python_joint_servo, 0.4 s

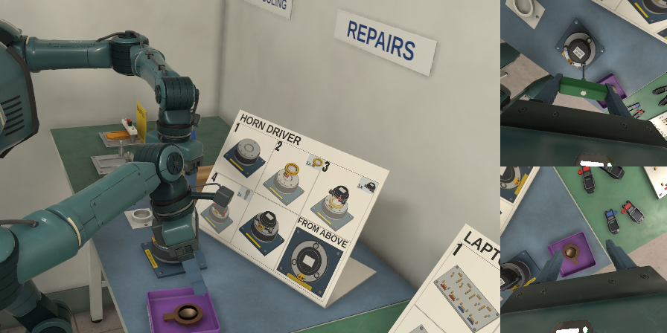R joints 58 71 -57 121 -115 87 54, 442 -335 147, 33 -9 -94, -15 -99 4, 80. L joints 95 -5 -91 76 95 -90 -58, 421 -115 180, -1 -1 -100, 66 -75 0, 75. Torso joints 385. Base. Camera 293 -1089 707, 25 87 -42, 97 -24 9
right.servo_j([1.013, 1.248, -0.998, 2.113, -2.005, 1.521, 0.938])
right.gripper.move(0.080)
left.servo_j([1.657, -0.094, -1.584, 1.320, 1.667, -1.565, -1.006])
left.gripper.move(0.075)
torso.move(0.385)
base.move(0.000, 0.000, 0.000)

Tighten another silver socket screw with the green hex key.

right.servo_j([1.016, 1.249, -0.996, 2.115, -2.002, 1.525, 0.937])
left.servo_j([1.682, -0.098, -1.610, 1.313, 1.696, -1.550, -0.129])
left.gripper.move(0.066)
torso.move(0.384)
